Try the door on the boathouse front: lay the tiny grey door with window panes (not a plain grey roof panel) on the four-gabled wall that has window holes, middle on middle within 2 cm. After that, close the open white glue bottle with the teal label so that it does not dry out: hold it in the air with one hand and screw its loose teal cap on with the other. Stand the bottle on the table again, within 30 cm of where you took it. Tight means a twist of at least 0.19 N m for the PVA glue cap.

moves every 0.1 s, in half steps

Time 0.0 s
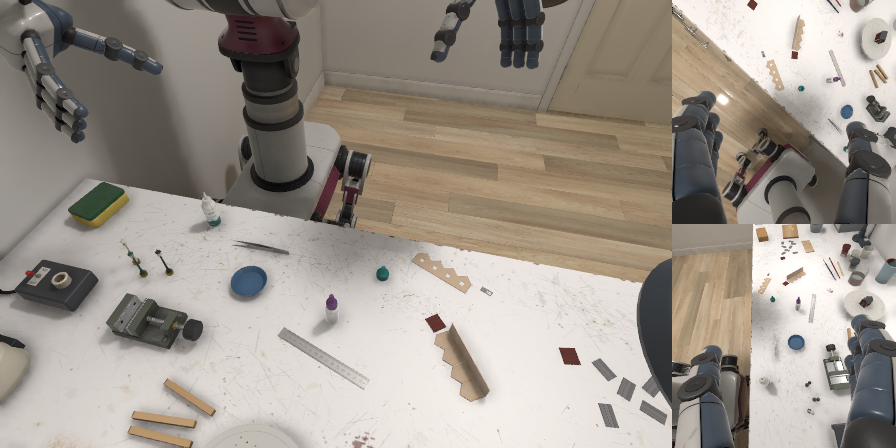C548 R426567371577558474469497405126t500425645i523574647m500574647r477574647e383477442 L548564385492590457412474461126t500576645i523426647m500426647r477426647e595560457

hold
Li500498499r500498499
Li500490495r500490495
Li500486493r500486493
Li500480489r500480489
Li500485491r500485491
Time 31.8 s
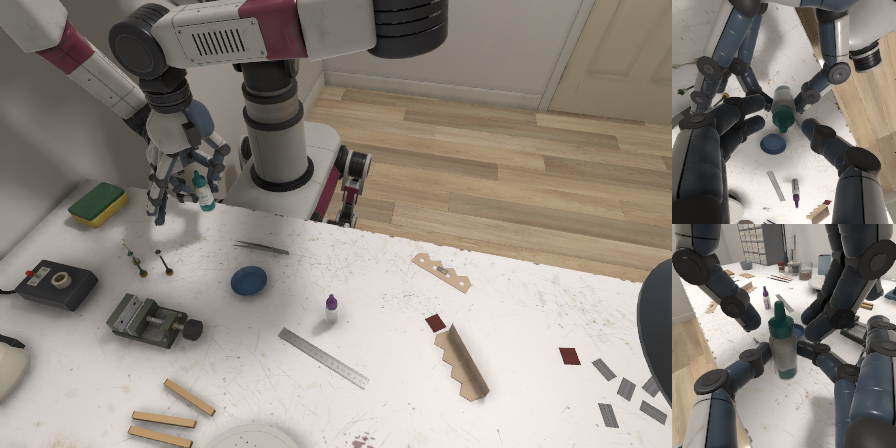C548 R437623382562521424422500437019t500480644i523586642m500518646r477586642e383537403 L439614379500600500578500563037t500527645i523470645m500473646r477405636e517542371

Li500503501r500493494
Lr500495496
L500500500500496500500
L500500500500486500500
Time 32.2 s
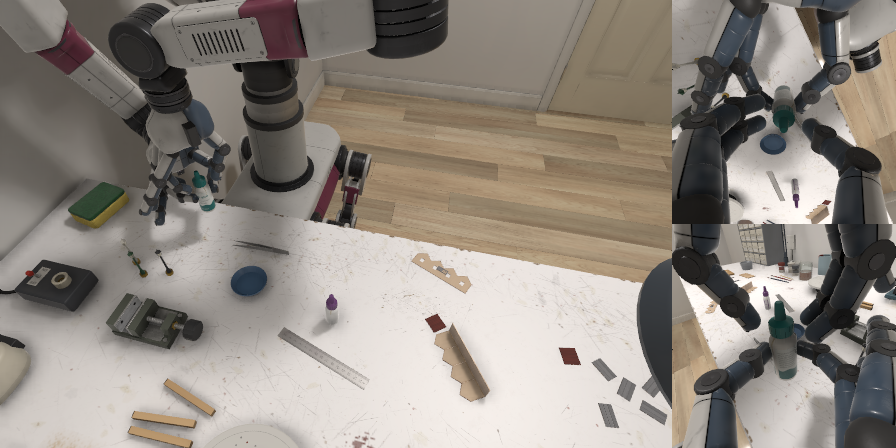C548 R437623382562521424422500437019t500480644i523586642m500518646r477586642e383537403 L439614379500600500577500564036t500528645i523473646m500474646r477398630e517542371

L501500502500470500500
L502500503500450500500
L504500502498430501500
L502500503498416501500
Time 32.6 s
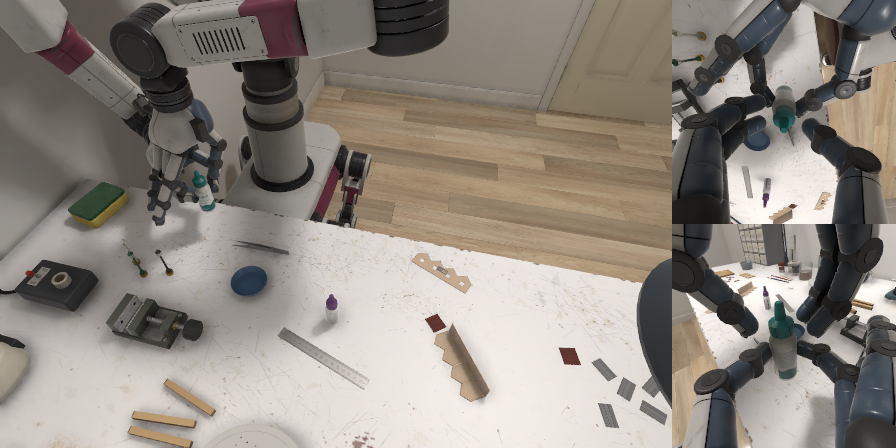C548 R437623382562521424422500437019t500480644i523586642m500518646r477586642e383537403 L439614380500600500551500586036t500528645i523473646m500474646r477398629e517542371

L501500506500410500500e502502499
L501500506500408500500
L501500506500408500500
L499500505500408500500
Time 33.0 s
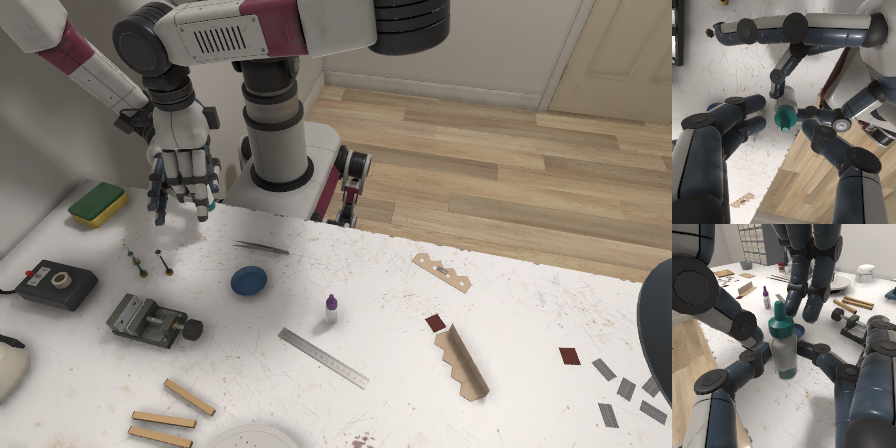C548 R437623382562521424422500437019t500480644i523586642m500518646r477586642e383537403 L440614381500600500489500599036t500528645i523473646m500474646r477398629e517541371

L497500506500408500500e497502499
L497500506498408501500
L496500505498408501500
L496500505500408500500
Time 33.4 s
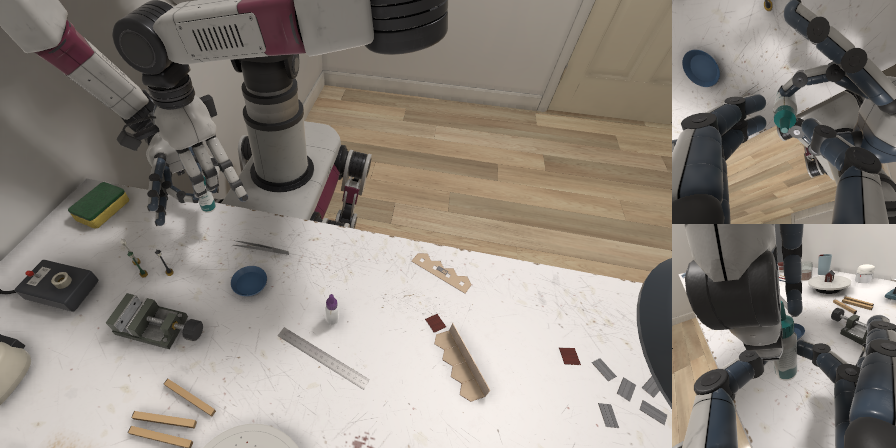C548 R437623382562521424422500437019t500480644i523586642m500518646r477586642e383537403 L439614382500600500430500571036t500528645i523473646m500474646r477398629e516541371

L493502504500406500500
L492502502500406500500e493502500
L493502500498408501500e495504499
L493500500498408501500
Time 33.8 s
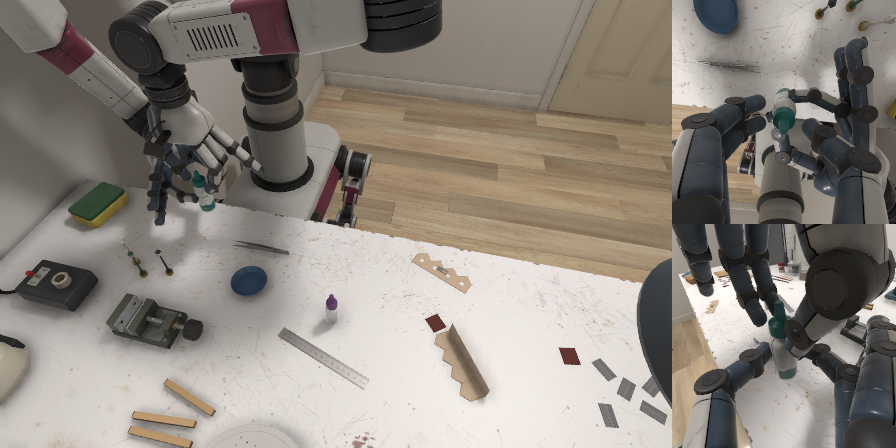C548 R437623382562521424422500437019t500480644i523586642m500518646r477586642e383537403 L438614382500600500401500512036t500528645i523473646m500474646r477398629e515541371

L494500497500408500500
L493500495500408500500
L495502496500412500500
L497502495500420500500e498504501
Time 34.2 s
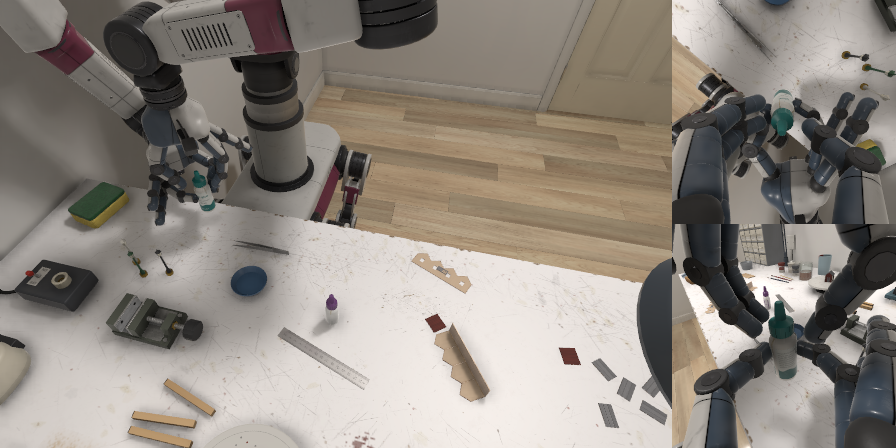C548 R437623382562521424422500437019t500480644i523586642m500518646r477586642e383537403 L436615382500600500414500449036t500528645i523473646m500474646r477398629e513540371

L497502495500438500500
L498502497498458501500
L499502498498478501500
L499500498
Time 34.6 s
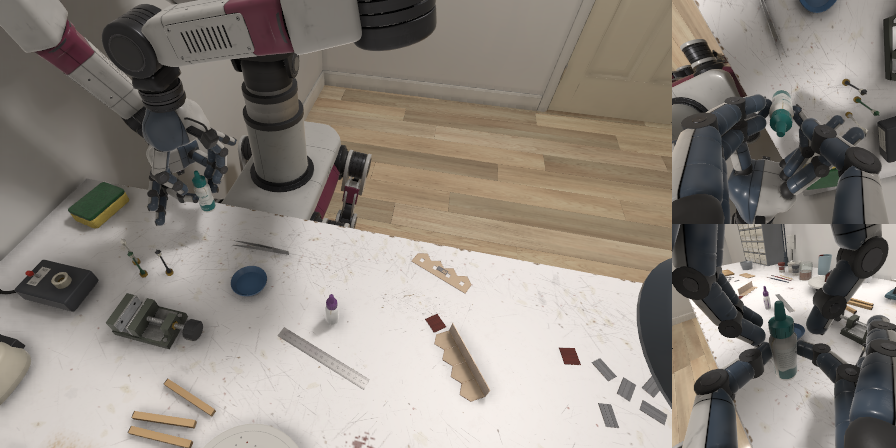C548 R437623382562521424422500437019t500480644i523586642m500518646r477586642e383537403 L436615381500600500435500424036t500528645i523473646m500474646r477398629e513540371

L500498500500498500500
hold
hold
L497500499
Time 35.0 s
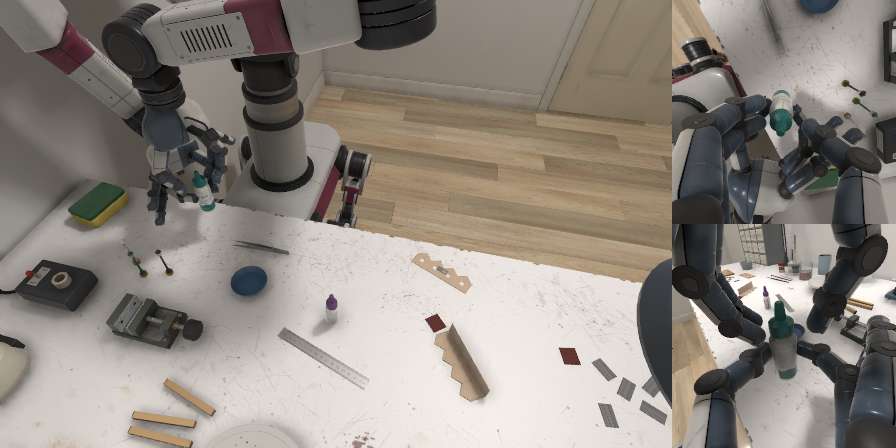C548 R437623382562521424422500437019t500480644i523586642m500518646r477586642e383537403 L436615381500600500436500423036t500528645i523473646m500474646r477398629e513540371

Lt500496500i500504500m500503500
Lt500495500m500504500
Li500504500
Lt500495500i500504500m500504500
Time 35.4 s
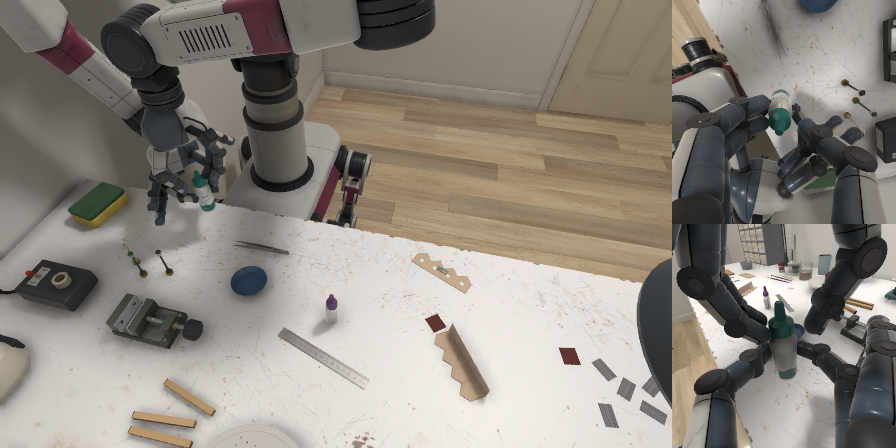C548 R437623382562521424422500437019t500480644i523586642m500518646r477586642e383537403 L436615381500600500436500423028t500524645i523477646m500477646r477398629e513540371

Lt500495500i500504500m500504500
Lt500495500i500504500m500504500
Lt500495500i500504500m500499500
Lt500495500i500504500
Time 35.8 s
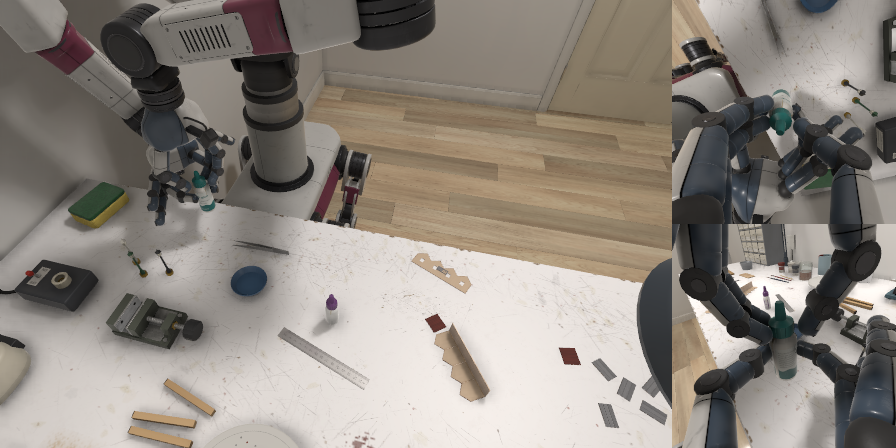C548 R437623382562521424422500437019t500481644i523586642m500518646r477586642e383537403 L436615381500600500436500423022t500518645i523482646m500479646r477398629e513540371

Lt500495500i500504500
Lt500495500i500504500
Lt500495500i500504500
Lt500495500i500504500
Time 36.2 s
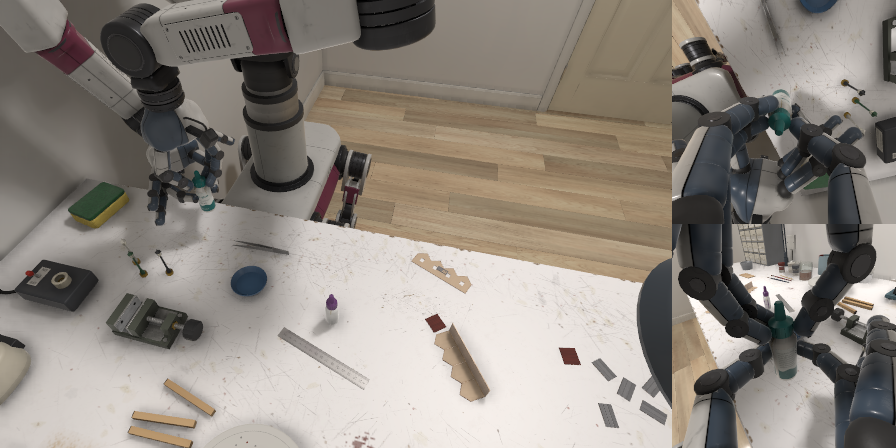C548 R437623382562521424422500437019t500480644i523586642m500518646r477586642e383537403 L436615381500600500436500423018t500514645i523486646m500478646r477398629e513540371

Lt500501500i500504500
Li500505500
Li500505500
Li500505500
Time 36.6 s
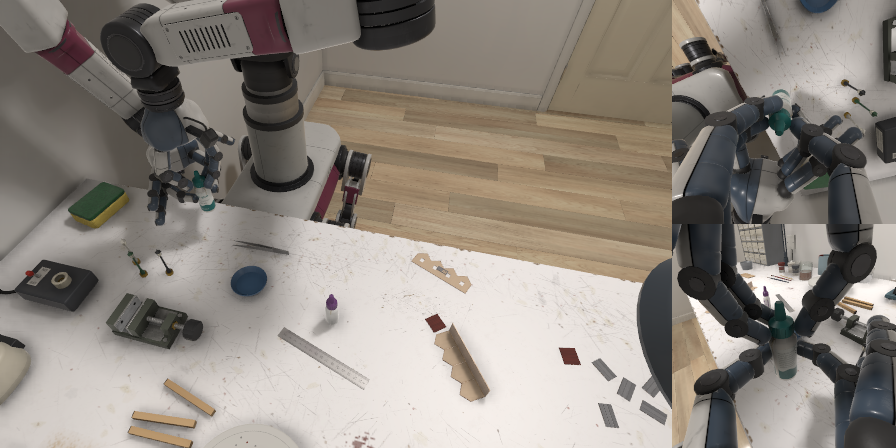C548 R437623382562521424422500437019t500481644i523586642m500518646r477586642e383537403 L436615381500600500436500423020t500515645i523490647m500477646r477398629e513540371

Li500505500
Lt500499499i500501499
Lt500490496i500506496m500507498r500502501
Lt500486494i500509495m500510497r500505505
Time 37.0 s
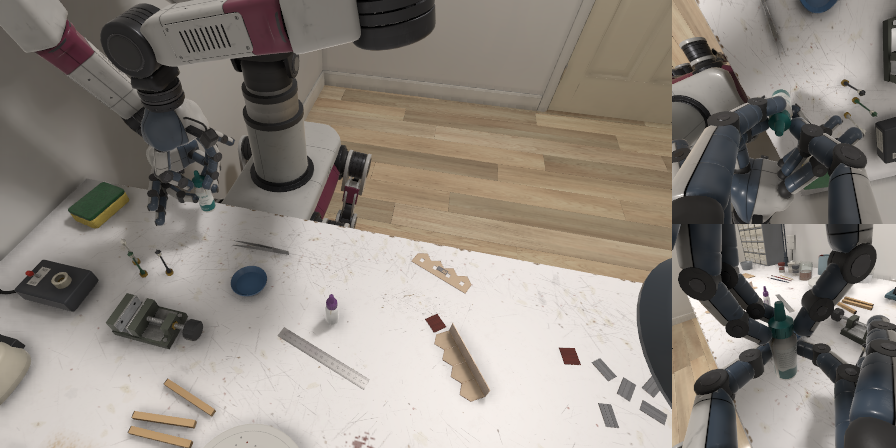C548 R437623382562521424422500437019t500480644i523586642m500518646r477586642e383537403 L436615381500600500436500423016t500513644i523494645m500479646r477399631e513540371

Lr500506505
Lt500486494i500508497m500512497r500506505
Lt500484492i500508496m500515495r500506505
Lt500483492m500516495r500507505
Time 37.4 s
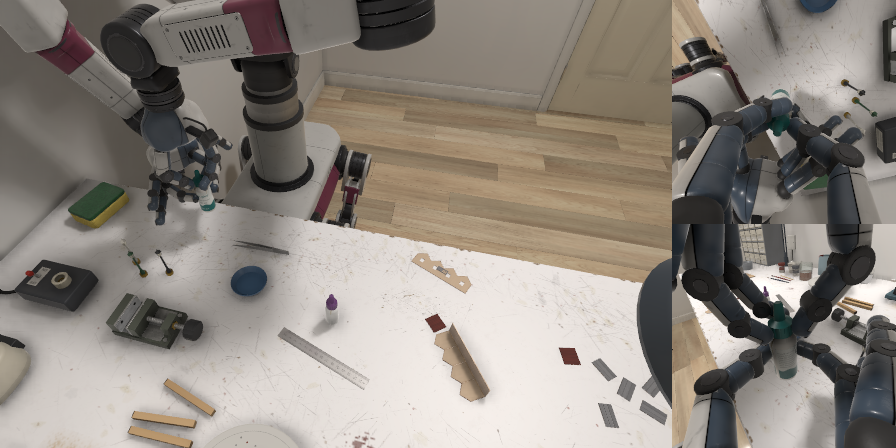C548 R437623382562521424422500437019t500480644i523586642m500518646r477586642e383537403 L436615381500600500436500423014t500511644i523499643m500479646r477406636e513540371

Lt500482491i500506497m500517494r500507505
Lt500481491i500506498m500519494
L501500502500506500500t500478488i500509497m500522492r500505503
L501500502500514500500t500476486i500511495m500524490r500503502
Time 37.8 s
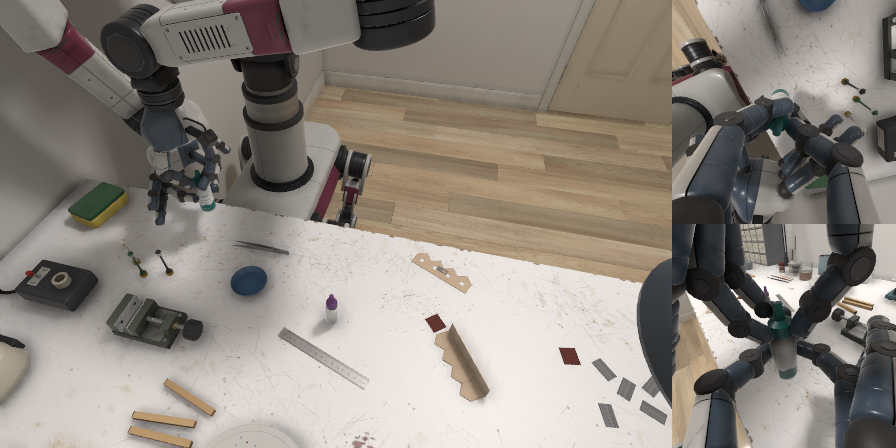C548 R437623382562521424422500437019t500480644i523586642m500518646r477586642e384537403 L435615381500600500434500425013t500510643i523500643m500479646r477413641e513540371

L499500503500530500500
L500500504500552500500t500476486m500525490r500502501
L501500506500572500500r500501500
L503500505500584500500i500508496m500526489e502506499
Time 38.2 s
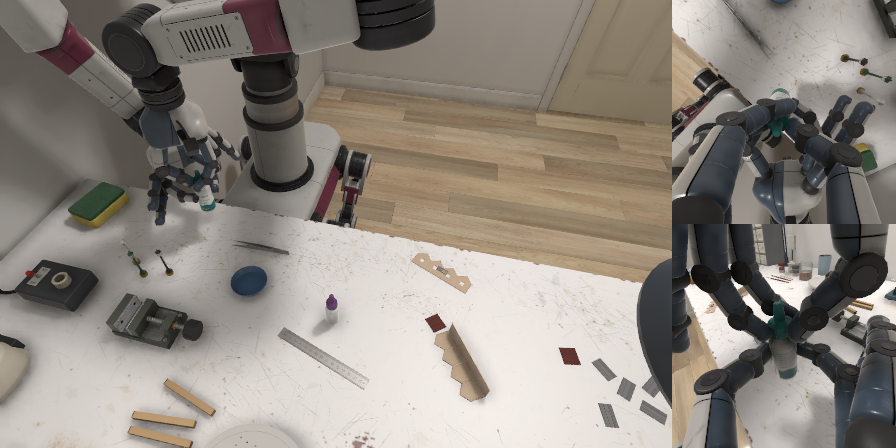C548 R437623382562521424422500437019t500480644i523586642m500518646r477586642e384537403 L435615382500600500410500457012t500509643i523502643m500479646r477415642e513540371

L503500505502592499500r500502501
L504500507502594499500r500504502
L504498507500594500500
L506500506498594501500e504504500
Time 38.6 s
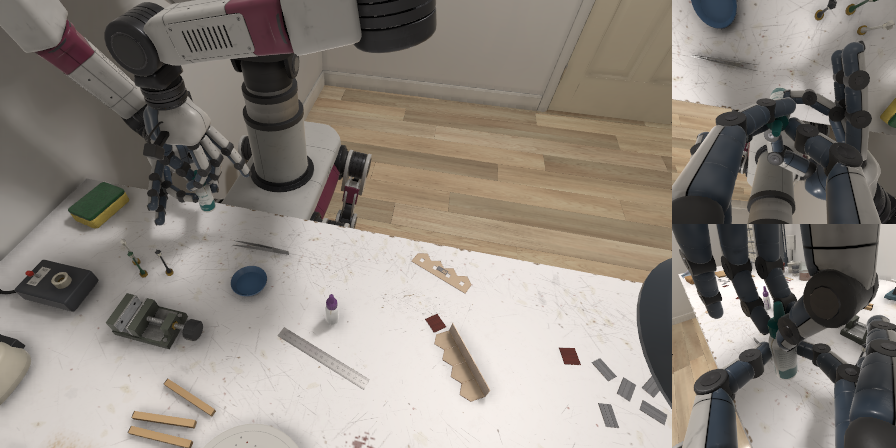C548 R437623382561521424422500437019t500480644i523586642m500518646r477586642e383537403 L436615383500600500403500523012t500509643i523502643m500479646r477418644e513541371

L506500503500594500500i500507497r500503501e509506499
L505500501500594500500
L505500501500596500500
L505500501500596500500r500502501
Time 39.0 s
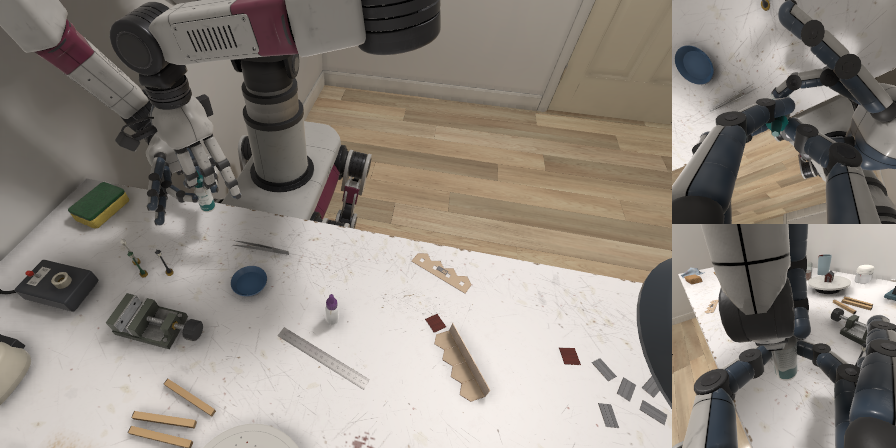C548 R436623382561521424422500437019t500480644i523586642m500518646r477586642e383537403 L438615383500600500439500579012t500509643i523501643m500479646r477421644e514541371

L506500499500594500500e507506500
L506500499500594500500
L506500499500590500500
L503500498502582499500i500507497m500528488
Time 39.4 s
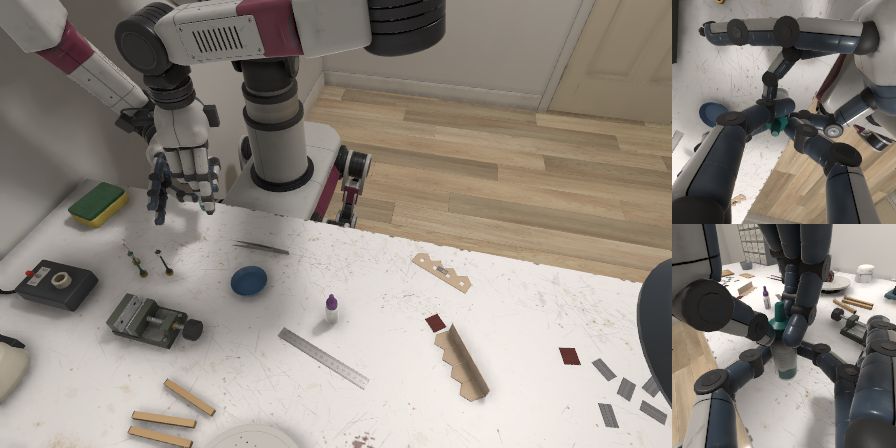C548 R436623382561521424422500437019t500480644i523586642m500518646r477586642e383537403 L439615383500600500500500600012t500508643i523501643m500478646r477422645e516542371

L502500496502564499500
L501500497500542500500
L500500500500524500500
hold
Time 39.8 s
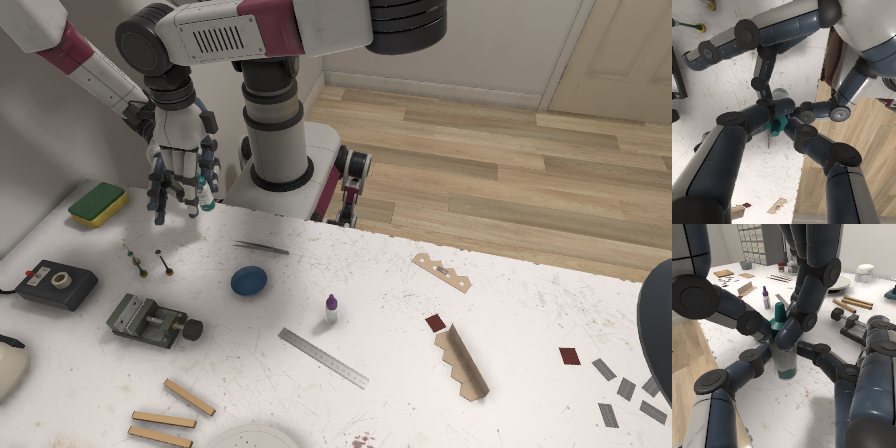C548 R436623382561521424422500437019t500480644i523586642m500518646r477586642e383537403 L439615382500600500527500596012t500508643i523501644m500478646r477422645e516541371

hold
hold
L500500500500506500500
L500500500500516500500m500529487
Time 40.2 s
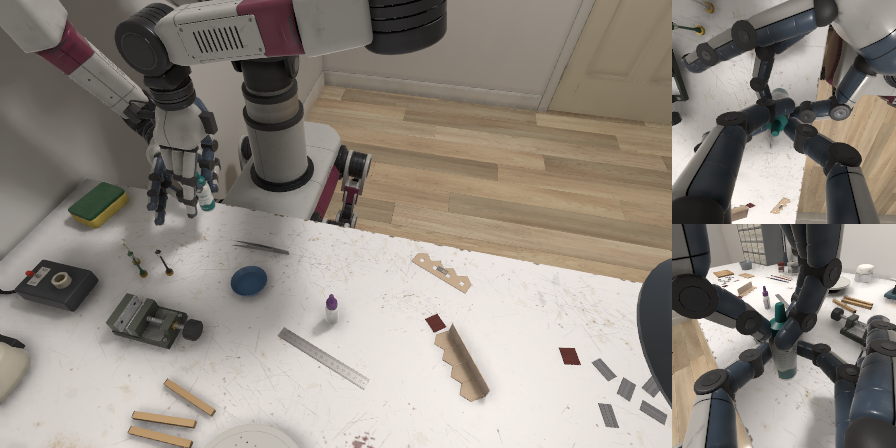C548 R436623382561521424422500437019t500480644i523586642m500518646r477586642e383537403 L439615382500600499530501595012t500508643i523501644m500478646r477422645e516541371

L500500500500532500500e504508500
L501500497503544501500
L501500497503538501500
L500500500500526500500
